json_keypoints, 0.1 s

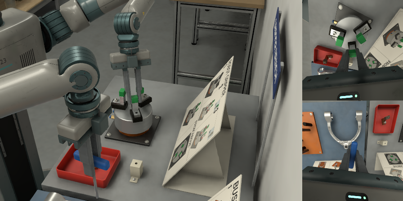R 660 -227 274, 0 1 -100, -14 99 1, 17. L 487 173 156, 23 -21 -95, 66 75 0, 23. Base. Camera 1092 -637 877, -45 68 -58, 84 55 0
{"right": {"points": [660.5, -228.0, 394.5, 662.8, -245.6, 274.3, 657.7, -208.6, 274.6]}, "left": {"points": [459.9, 198.1, 270.1, 501.9, 189.4, 156.0, 473.1, 157.0, 156.1]}, "base": [0.0, 0.0, 0.000]}

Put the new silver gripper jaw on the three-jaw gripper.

{"right": {"points": [660.4, -227.7, 394.8, 661.4, -236.7, 274.7, 658.7, -216.9, 274.9]}, "left": {"points": [463.2, 195.0, 269.5, 494.8, 179.8, 154.4, 481.2, 165.1, 154.3]}, "base": [-0.1, 0.0, 0.000]}
